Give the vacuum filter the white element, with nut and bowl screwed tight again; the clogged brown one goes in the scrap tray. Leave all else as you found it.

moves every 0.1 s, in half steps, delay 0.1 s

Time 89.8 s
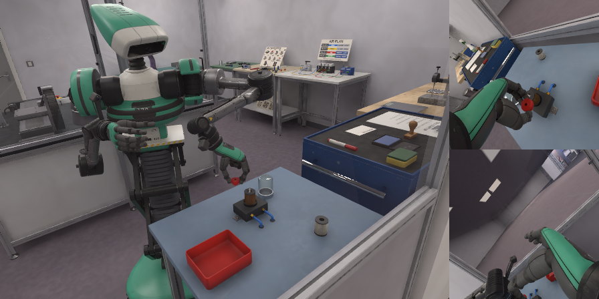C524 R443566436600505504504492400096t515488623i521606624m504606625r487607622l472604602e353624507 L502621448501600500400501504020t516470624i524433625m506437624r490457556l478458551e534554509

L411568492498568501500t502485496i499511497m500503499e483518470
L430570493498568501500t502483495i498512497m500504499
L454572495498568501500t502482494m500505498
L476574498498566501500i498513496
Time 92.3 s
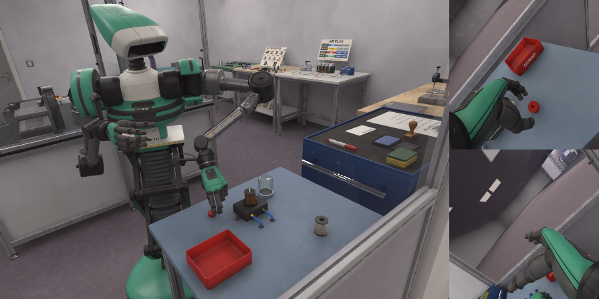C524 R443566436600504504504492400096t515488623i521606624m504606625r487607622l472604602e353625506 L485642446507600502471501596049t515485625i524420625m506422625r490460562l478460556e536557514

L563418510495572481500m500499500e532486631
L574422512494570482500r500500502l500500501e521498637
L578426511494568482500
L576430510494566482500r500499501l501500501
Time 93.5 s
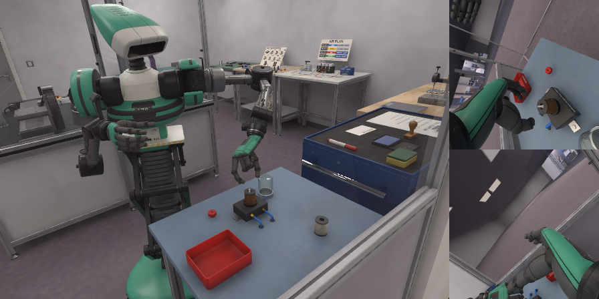C524 R443566436600505504504492400096t515488623i521606624m504606625r487607622l472604602e353624507 L517620449520591463588500548050t515485624i524420626m506421625r490460566l479461560e541557557

L500508500499510498500
hold
hold
hold
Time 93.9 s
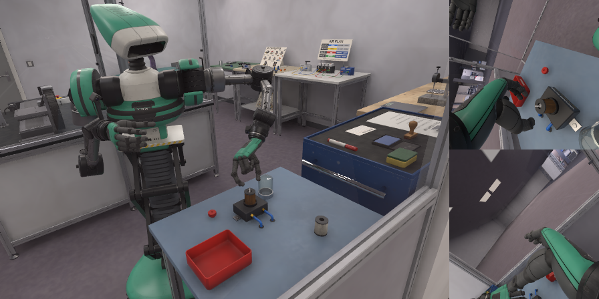C524 R443566436600504504504492400096t515488623i521606624m504606625r487607622l472604602e353624506 L517622449518590461591500542050t515485624i524420626m506421625r490460566l479461560e541556556

L500518503t500502500i500499500m500499500
L501534504
L502548503
L500548500500498500500
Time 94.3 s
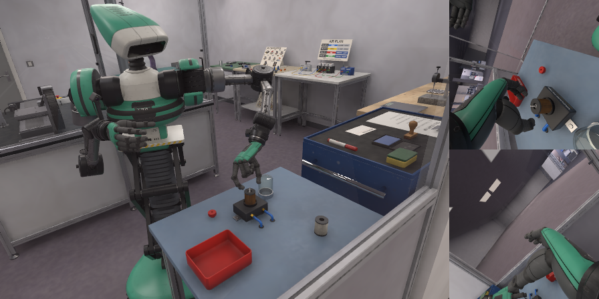C524 R443566436600505504504492400096t515488623i521606624m504606625r487607622l472604602e353624507 L517626450518590461591500542052t515487624i524420625m506420625r490460566l479461560e541556555

L500546500
L500536500
L500522500
hold
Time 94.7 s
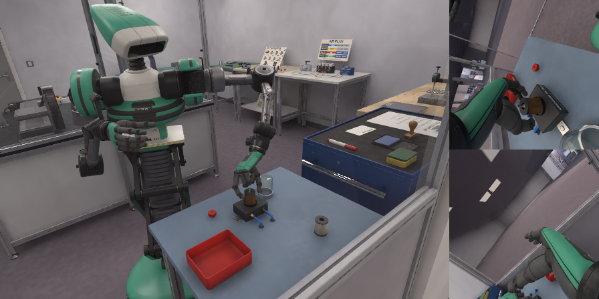C524 R443566436600505504504492400096t515488623i521606624m504606625r487607622l472604602e353624507 L517635450519590462590500543052t515487624i524419625m506420625r490460566l479461560e542556552

L500502500
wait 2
Lt500494500i500506500m500506500
Lt500488500i500511500m500511500
Lt500488500i500512500m500512500
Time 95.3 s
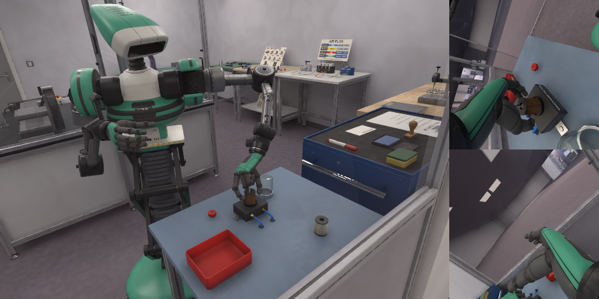C524 R443566436600505504504492400096t515488623i521606624m504606625r487607622l472604602e353624506 L517635450519590462590500543050t515486624i524421626m506421625r490460566l479461560e542556551

Lt501497500i499502500m500501500
Lt501493499i499503499m500502499r500500498l500500498
Lt502485496i499507498m500506497r500500497l500500497
Lt501482495i499509498m500508497r500500497
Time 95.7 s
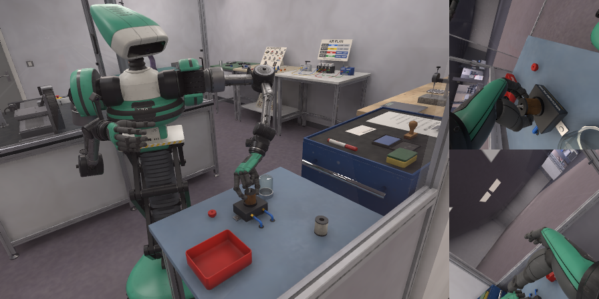C524 R443566436600504504504492400096t515488623i521606624m504606625r487607622l472604602e353624506 L517635450519590462590500543034t515477624i524428626m506429625r490460566l479461559e542556551

Li499509498r500500497l501499497
L500490500t501482495i499512497m499510497r500500497
L498474501r500500497l501499498
L498452501r500500497l500500498
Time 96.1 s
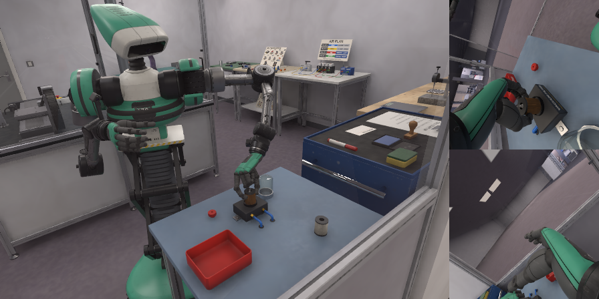C524 R443566436600505504504492400096t515488623i521606624m504606625r487607622l472604602e353624506 L517635450519590462590500543031t515475624i524429625m506430625r490460562l479460555e542556552

L500434500
L500422500r500499497l500500498
L498418497500502500500
L487432480
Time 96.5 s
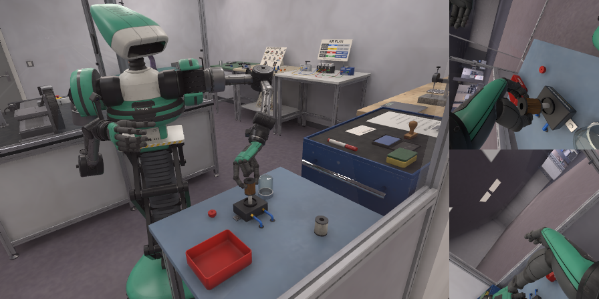C524 R443566436600504504504492400096t515488623i521606624m504606625r487607622l472604602e353624506 L517623450519590461590500543031t514476624i524429625m506430625r490460559l479460553e541556556

L473458451501500502500i498511498r499499499l500499499
L459488426
L452512411
L449524406500498500500m500508498r500499499l500499499
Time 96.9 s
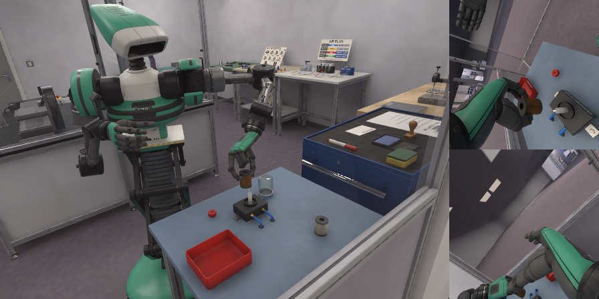C524 R443566437600505504504492400096t515488623i521606624m504606625r487607622l472604602e353624507 L513613441518591462590500543031t514476624i524429625m506431625r490459557l478459552e542554548

L449528406e489482386
L447530407e480480387
L447528407e470492387
L449530406498498501500e463500395
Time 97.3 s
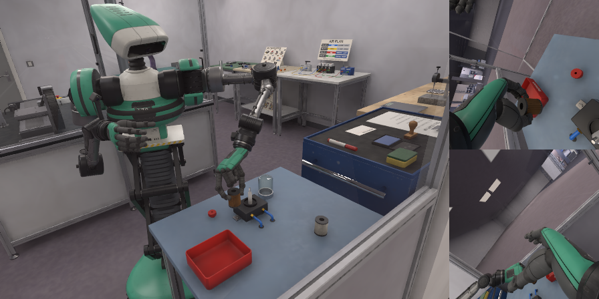C524 R443566436600505504504492400096t515488623i521606624m504606625r487607622l472604602e353624507 L502619422519591462590500544031t514476624i524429625m506430625r490458556l478458551e540550525

L447530404
L450528407497498500500
L453528415
L465526434
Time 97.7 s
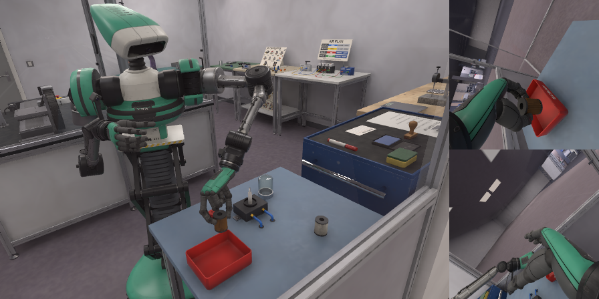C524 R443566436600505504504492400096t515488623i521606624m504606625r487607622l472604602e353624507 L492625403519591463590500544031t514476624i524429625m506430625r490458556l478458551e531551504

L480526460
L492522483500498500500
L499512496
hold
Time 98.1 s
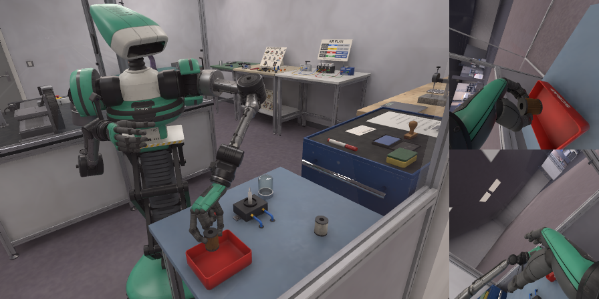C524 R443566436600504504504492400096t515488623i521606624m504606625r487607622l472604602e353624507 L487630393519591463589499545031t514476624i524429625m506430625r490458556l478458551e524555495

L500500500497500500500
hold
L500500500
hold
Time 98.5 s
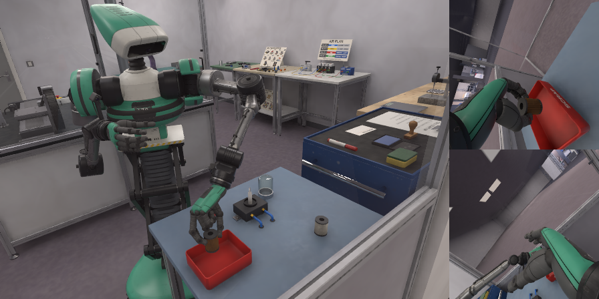C524 R443566436600504504504492400096t515488623i521606624m504606625r487607622l472604602e353624507 L487630393519590462589500545031t514476624i524429625m506430625r490458556l478458551e524556494

L502504506
L506512518
L510526523
L508540517t500482495r500499500e502514503
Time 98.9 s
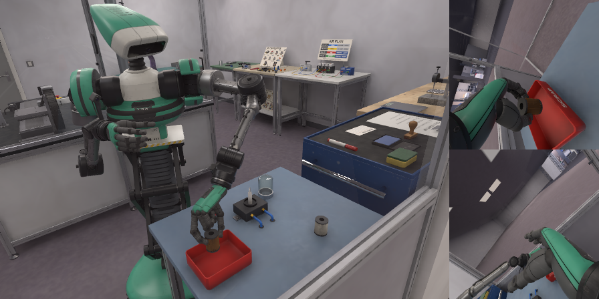C524 R443566436600504504504492400096t515488623i521606624m504606625r487607622l472604602e353624507 L487632395519590462589500545031t514476624i524429625m506430625r490458556l478458551e525556495

L502548506e495518496
L500544500
L500534500
L500522500
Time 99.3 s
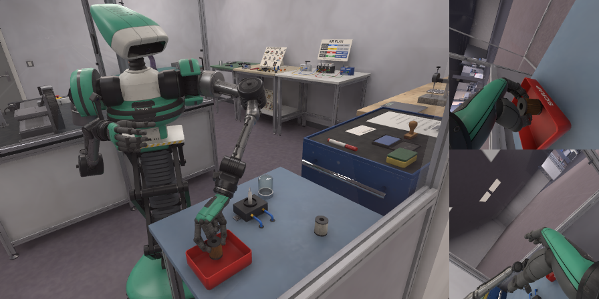C524 R443567436600505504504492400096t515488623i521606624m504606625r487607622l472604602e353624507 L488641397519590462589500545031t513476624i524429625m506430625r490457556l478458551e525559495

L500514500
hold
Lt503482495m500509497
hold
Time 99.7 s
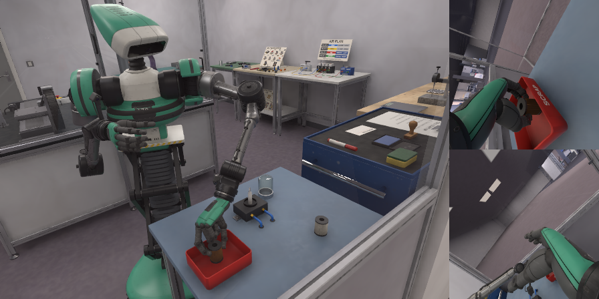C524 R443566436600505504504492400096t515488623i521606624m504606625r487607622l472604602e353624506 L488643396519590462589500545031t513476624i524429625m506430625r490457556l478458551e524562495

hold
L500504500
L500506500
hold
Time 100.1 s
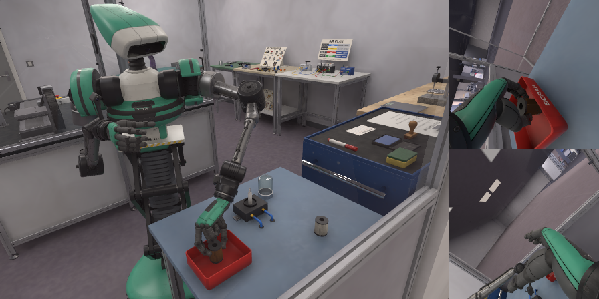C524 R443566436600504504504492400096t515488623i521606624m504606625r487607622l472604602e353624507 L488643396519590462589500545031t513476624i523430625m506431625r490457556l478458551e524562495

hold
hold
L498504501502496499500t501490498i500505499m500504499
L498502501502494499500t500499500i500499500m500500501
L498502501500494500500t500501500m500499500
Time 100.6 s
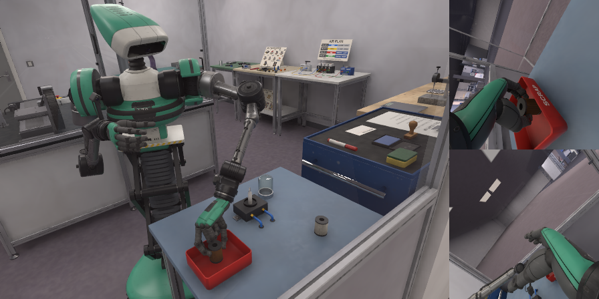C524 R443566436600505504504492400096t515488623i521606624m504606625r487607622l472604602e353624507 L488643396520590462589500546031t513476624i524430625m506431625r490457556l478458551e524562495

L500502500501492502500t500501500i500498500m500498500
L500500500500492500500t501502500i500498500m500498499
L500494500500490500500t501502500i500497500m500497500
L498482501500490500500t501508500i500492500m500492500r500502503l500501503
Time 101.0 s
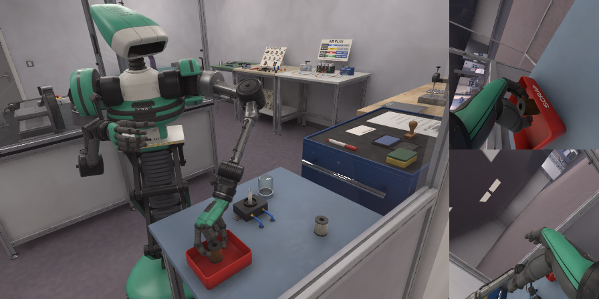C524 R443566436600505504504492400096t515488623i521606624m504606625r487607622l472604602e353624507 L488644397521591463586500550036t513479624i524427625m506428625r490457556l478458551e524559494

L500464500500488500500t501509500i500492500m500491500r500503504
L504444502500482500500r500502506l501502506e504442505
L515434504502476499500l500501503e512454516
L544446512502472499500l500500503e529480538
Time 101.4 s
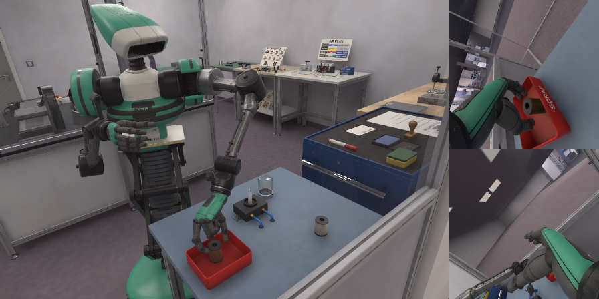C524 R443566436600504504504492400096t515488623i521606624m504606625r487607622l472604602e353624506 L488637397525590465581500558053t514487624i524419625m506419625r490460560l478460554e524551494

L577466519500470500500m501500500r500500502l500500502
L601490527500472500500r500500502
L607500525500474500500r500500502
L607506525502476499500t501500501r500500502l501500501e529516548
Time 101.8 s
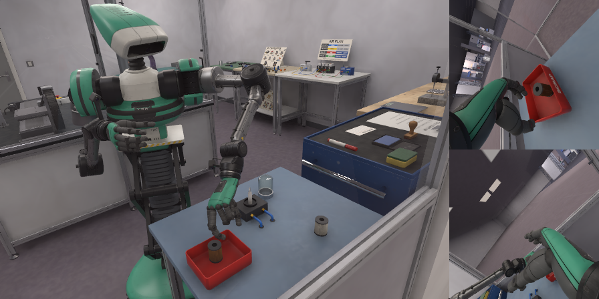C524 R443566436600504504504492400096t515488623i521606624m504606625r487607622l472604602e353624507 L502630400531590470568500573055t514488624i524418625m506418625r490460564l478460558e530548502

L605506526500476500500
L606506527499476498500
L608504526499476498500l500501501
L608506526502476499500
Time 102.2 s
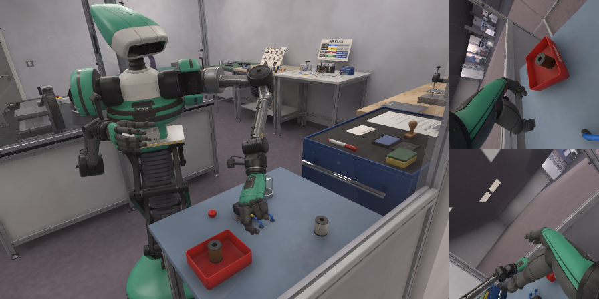C524 R443566436600505504504492400096t515488623i521606624m504606625r487607622l472604602e353624507 L524631406536590476555500584055t515488625i524418625m507418625r490460566l479460559e535551512

L605508526502476499500
L605506526500476500500e509502521
L605506526499476498500e506500515
L601504524499476498500
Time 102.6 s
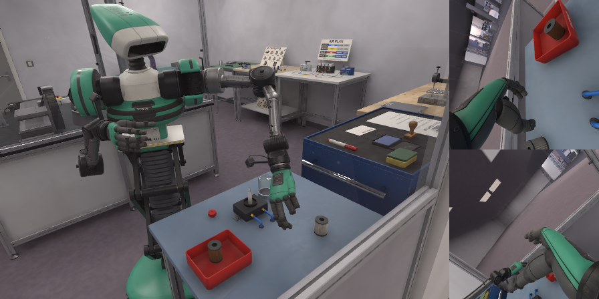C524 R443566436600505504504492400096t515488623i521606624m504606625r487607622l472604602e353624507 L545632412540590483540500592055t515488625i524418625m507418625r490460566l479461560e538553518

L590506522500480500500
L568504516500486500500
L543502510500490500500
L521500504
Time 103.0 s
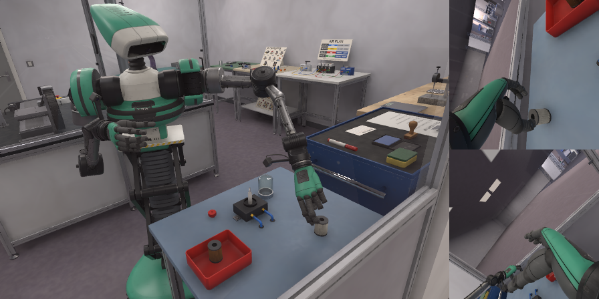C524 R443566436600505504504492400096t515488623i521606624m504606625r487607622l472604602e353624507 L564633416542590488527500596055t515488625i524418625m507418625r490460566l479461560e539554520

hold
L503498500
hold
L500500500
hold
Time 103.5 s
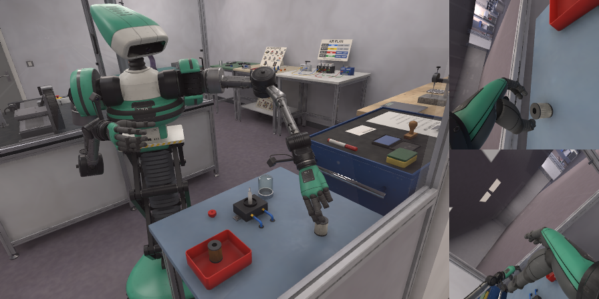C524 R443566436600505504504492400096t515488623i521606624m504606625r487607622l472604602e353624507 L567633417542590489525500597055t515488625i524418625m507418625r490460566l479461560e539554520

L500502500t500498500i500501500m500501501
L509508506499498498500t500496499i500502500m500502500
L519516508t500499500i500501500m500501500
L517530510
L508540504t500501500
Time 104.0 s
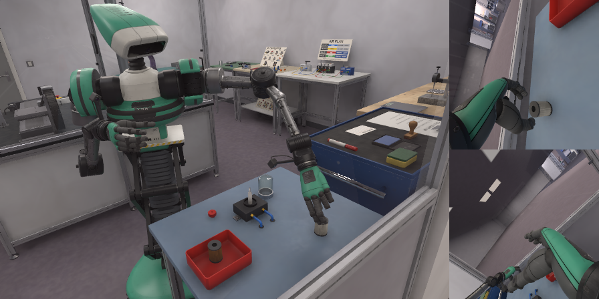C524 R443566436600504504504492400096t515488623i521606624m504606625r487607622l472604602e353624507 L568635418543590489524500597051t515486624i524420625m507420625r490460566l479461560e539555520

L503540500
L500530500
L500518500
hold
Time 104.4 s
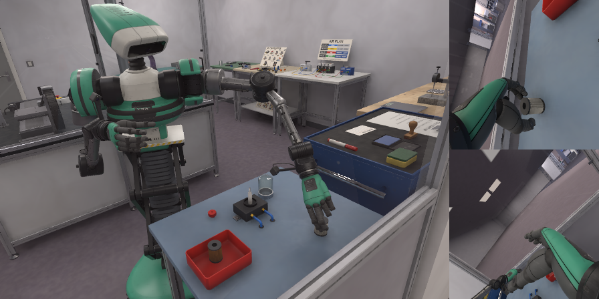C524 R443566436600505504504492400096t515488623i521606624m504606625r487607622l472604602e353624507 L569643418543590489524500597052t515486624i524420625m507420625r490460566l479461560e538558518

hold
hold
Lt500494500i500506500m500506500
Lt500489500i500511500m500511500
Lt500488500i500512500m500512500
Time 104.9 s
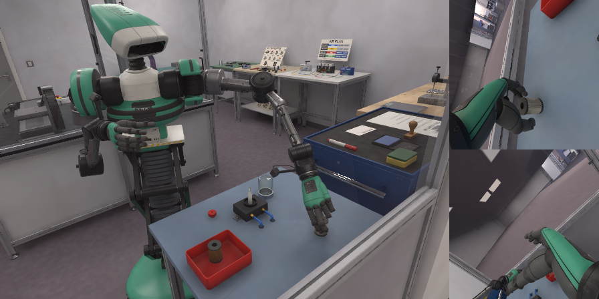C524 R443566436600505504504492400096t515488623i521606624m504606625r487607622l472604602e353624507 L569644418543590489524500597049t515485624i524421626m507421625r490460566l479461560e538558517

Lt500497500i500502500m500501500
Lt501491498i499504499m499502499r500500498l500499498
Lt501483496i499507498m499505498r500500497l501500497
Lt501482495i499510497m500508497r500500497l501499497
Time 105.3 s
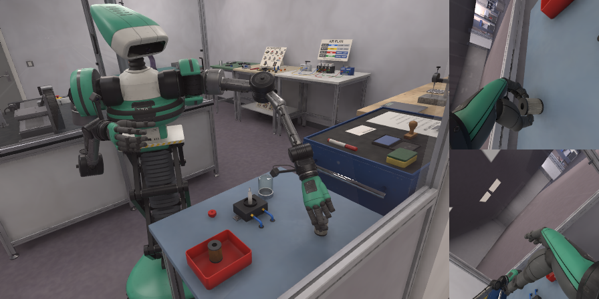C524 R443566436600505504504492400096t515488623i521606624m504606625r487607622l472604602e353624507 L569644418543590489524500597034t515477624i524428626m506429625r490460565l478461559e538558517

Lt501481495i499513497m500510497r500500497l501499497
L497490502r500500497
L492472503502502499500t501485496i499511498m500508498r500500497l500500498
L476456515502510499500t501488497i499509498m500506498r500500497l500500498
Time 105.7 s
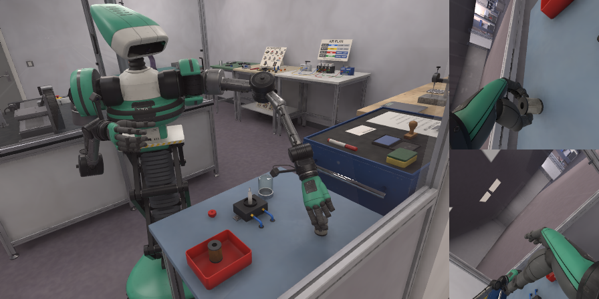C524 R443566436600505504504492400096t515488623i521606624m504606625r487607622l472604602e353624507 L569643418543590489524500597031t515476624i524429625m506430625r490460561l479460555e538558518

L450448530500522500500t501487497l500500498
L428448547500534500500t502485497r500499497l500499498
L414450555500540500500t502483496i498509498m500507498l500499498
L409452559500540500500t502481495i498510498
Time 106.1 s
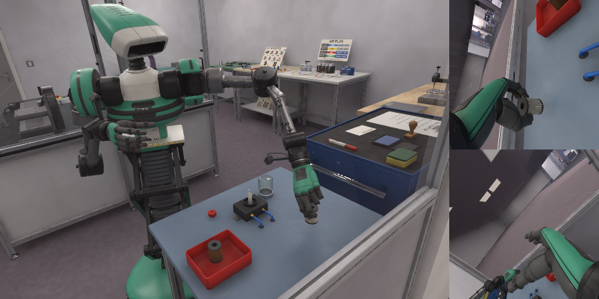C524 R443566436600504504504492400096t515488623i521606624m504606625r487607622l472604602e353624507 L561634423542589484537500593032t515477624i524429625m506431625r490460558l479459553e541555529

L408450557501540502500t502480495i499511498m499508498r499499499l500499499
L408450557501542502500
L408452557501542502500t502481495r500498499
L408452557501542502500
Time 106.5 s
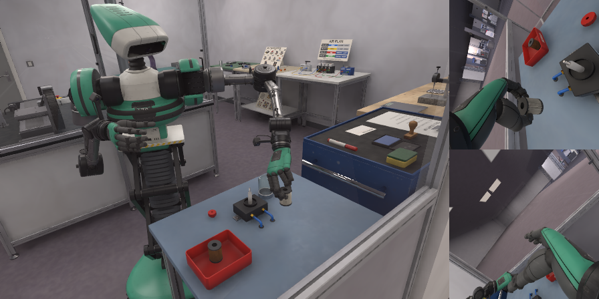C524 R443566436600504504504492400096t515488623i521606624m504606625r487607622l472604602e353624507 L542624435535589473561500579031t515476624i524429626m506431625r490459556l478458551e542554545

L408452557501542502500
L416460551501540502500e491510544
L428476544501538502500e491512532
L451496532501534502500
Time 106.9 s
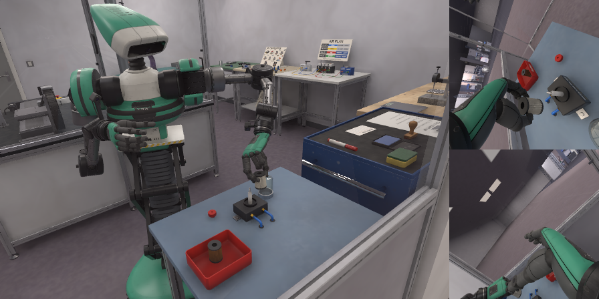C524 R443566436600504504504492400096t515488623i521606624m504606625r487607622l472604602e353624506 L524615445526589464581500559031t515476624i525429626m505431625r490457556l478458551e541555556

L476510515501524502500
L492518506503514500500
Lt501487498i498509498m501504499
L500504500500502500500
